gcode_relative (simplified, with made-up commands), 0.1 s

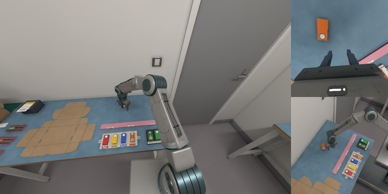R 591 302 59, 0 0 -100, -56 -83 0, 48. Base. Camera 6 146 734, 73 -4 -68, -5 -100 0

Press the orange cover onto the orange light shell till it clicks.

G91 G1 X21.9 Y0.5 Z-3.1 A0.2 B0.0 C-3.2 S48.1
